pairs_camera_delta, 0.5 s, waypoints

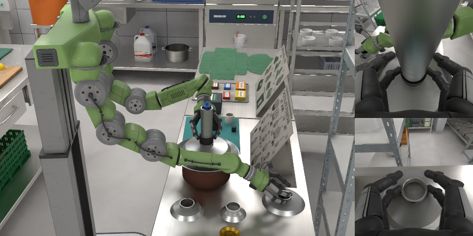R 424 291 1723, 88 46 11, -14 48 -87, 42, tips 18 -29 147, 18 29 147, -18 35 147, -18 -34 147. L 120 66 1803, 4 86 -52, -100 3 -2, 75, tips 19 46 147, 18 -45 147, -18 -34 148, -18 34 148. Base. Camera 1149, -3 -87 -48

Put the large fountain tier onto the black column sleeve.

R: position x=-6 y=-35 z=-19 rotation rx=+0.0 ry=+0.0 rz=-0.2 grip=+1 thumb thumb_x=+0 thumb_y=+0 thumb_z=+0 index index_x=+0 index_y=+0 index_z=+0 middle middle_x=+0 middle_y=-20 middle_z=-5 ring ring_x=+0 ring_y=+19 ring_z=-4 | L: position x=+1 y=-1 z=+0 rotation rx=-0.2 ry=-0.2 rz=-0.1 grip=+3 thumb thumb_x=+0 thumb_y=+2 thumb_z=+0 index index_x=+0 index_y=-2 index_z=+0 middle middle_x=+0 middle_y=-2 middle_z=+0 ring ring_x=+0 ring_y=+1 ring_z=+0 | base forward=+0 left=+0 turn_left=+0.0
